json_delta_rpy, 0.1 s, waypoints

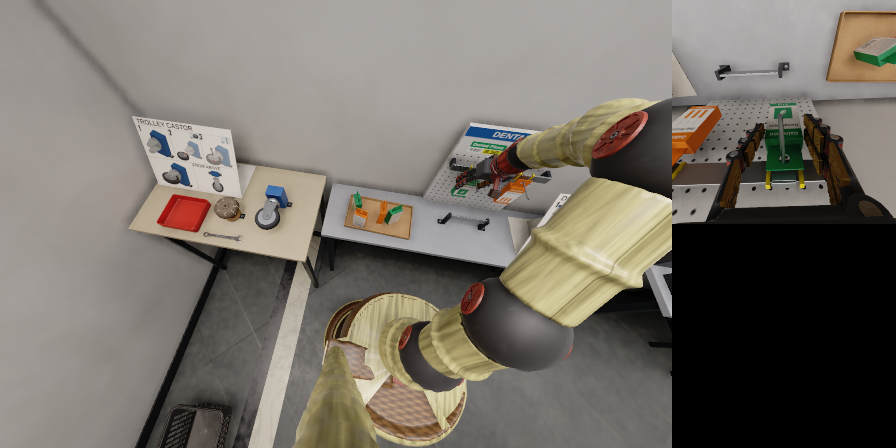R 629 -183 246, 33 1 -94, -3 100 0, 64. Base. Camera 38 202 944, 42 9 -90, 21 -98 0

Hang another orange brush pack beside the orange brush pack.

{"arm": {"position": {"x": -0.2, "y": -0.3, "z": -0.4}, "rotation": {"roll": 0.1, "pitch": -0.7, "yaw": -0.5}, "grip": 0.52}, "base": {"forward": -0.2, "left": 0.8, "turn_left": 0.0}}
